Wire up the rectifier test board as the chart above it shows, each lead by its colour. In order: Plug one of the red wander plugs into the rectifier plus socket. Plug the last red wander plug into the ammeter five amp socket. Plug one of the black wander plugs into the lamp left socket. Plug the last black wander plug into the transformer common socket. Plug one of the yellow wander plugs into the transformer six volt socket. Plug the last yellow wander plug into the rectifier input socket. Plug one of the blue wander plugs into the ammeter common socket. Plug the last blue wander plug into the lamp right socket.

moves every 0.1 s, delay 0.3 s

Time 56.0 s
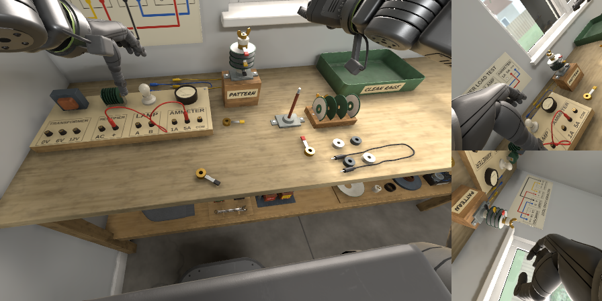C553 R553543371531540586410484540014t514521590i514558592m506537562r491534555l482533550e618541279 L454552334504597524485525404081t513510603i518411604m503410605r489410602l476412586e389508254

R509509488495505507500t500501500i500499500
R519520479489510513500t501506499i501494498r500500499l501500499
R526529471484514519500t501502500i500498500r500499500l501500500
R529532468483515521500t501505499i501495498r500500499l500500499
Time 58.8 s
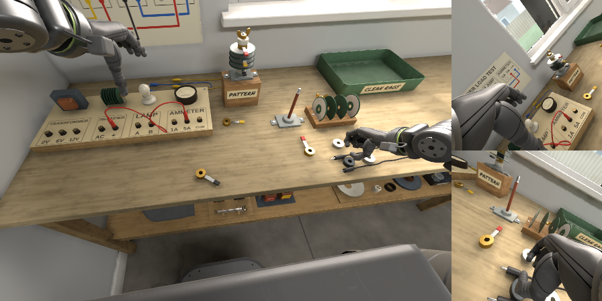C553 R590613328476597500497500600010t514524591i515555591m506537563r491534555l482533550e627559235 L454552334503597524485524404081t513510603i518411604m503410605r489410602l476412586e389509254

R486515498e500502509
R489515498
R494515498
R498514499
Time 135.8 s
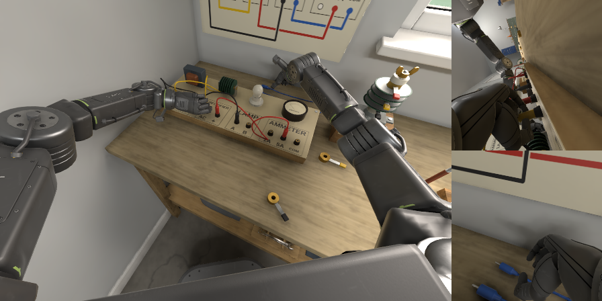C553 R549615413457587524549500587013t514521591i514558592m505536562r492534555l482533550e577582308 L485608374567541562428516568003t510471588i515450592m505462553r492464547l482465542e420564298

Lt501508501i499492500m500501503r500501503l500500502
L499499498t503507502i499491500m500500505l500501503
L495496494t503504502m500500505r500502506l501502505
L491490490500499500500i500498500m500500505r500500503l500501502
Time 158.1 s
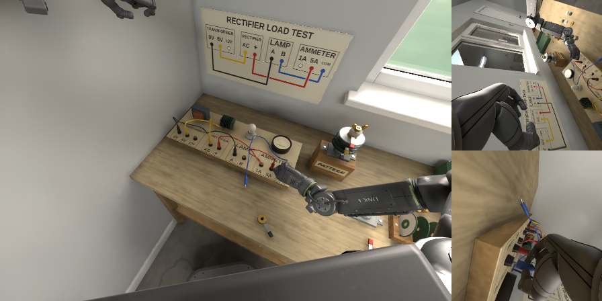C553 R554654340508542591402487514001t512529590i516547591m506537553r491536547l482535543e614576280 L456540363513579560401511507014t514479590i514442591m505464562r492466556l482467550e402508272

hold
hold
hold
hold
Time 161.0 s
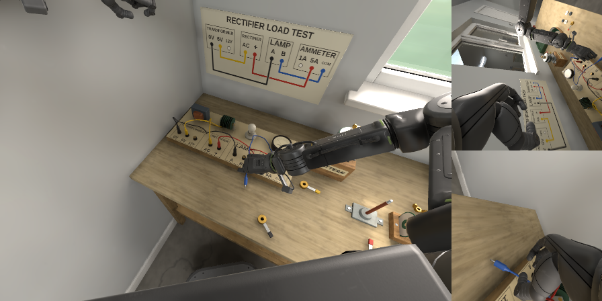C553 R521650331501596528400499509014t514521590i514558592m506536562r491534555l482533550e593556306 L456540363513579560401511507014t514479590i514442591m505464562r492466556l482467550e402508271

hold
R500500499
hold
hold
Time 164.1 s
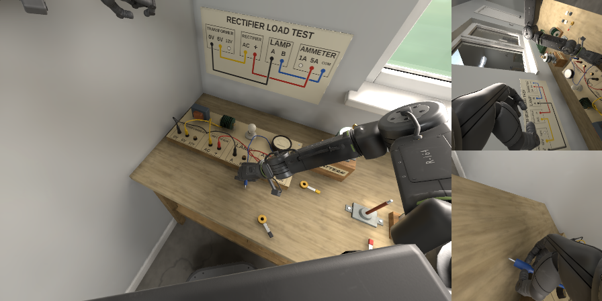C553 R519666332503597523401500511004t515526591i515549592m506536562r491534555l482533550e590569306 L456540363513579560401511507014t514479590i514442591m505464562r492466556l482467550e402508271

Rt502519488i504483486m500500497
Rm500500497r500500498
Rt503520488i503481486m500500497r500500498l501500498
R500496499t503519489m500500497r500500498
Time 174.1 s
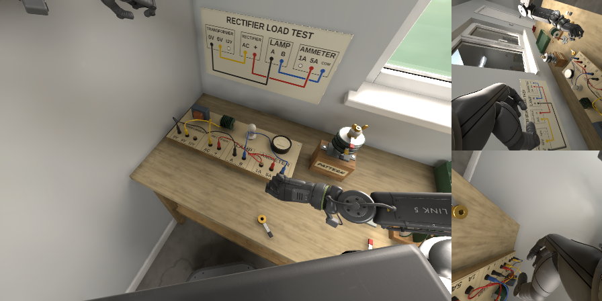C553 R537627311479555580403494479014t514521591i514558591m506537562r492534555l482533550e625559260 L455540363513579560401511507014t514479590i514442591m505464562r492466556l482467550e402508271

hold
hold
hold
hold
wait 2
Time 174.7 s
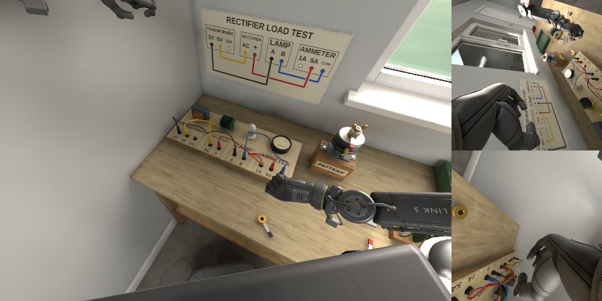C553 R537627311479555580403494479014t514521591i514558591m506537562r492534555l482533550e625559260 L456540363513579560401511507014t514479590i514442591m505464562r492466556l482467550e402508271

hold
hold
hold
hold
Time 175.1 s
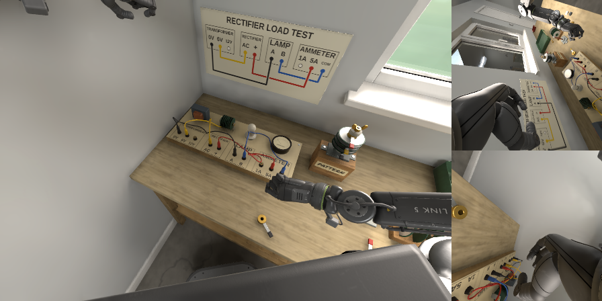C553 R537627311479555580403494479014t514521591i514558591m506537562r492534555l482533550e625559260 L455540363513579560401511507014t514479590i514442591m505464562r492466556l482467550e402508271

hold
hold
hold
hold
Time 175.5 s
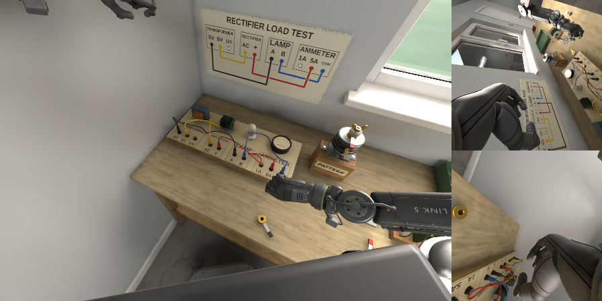C553 R537627311479555580403494479014t514521591i514558591m506537562r492534555l482533550e625559260 L455540363513579560401511507014t514479590i514442591m505464562r492466556l482467550e402508271

done
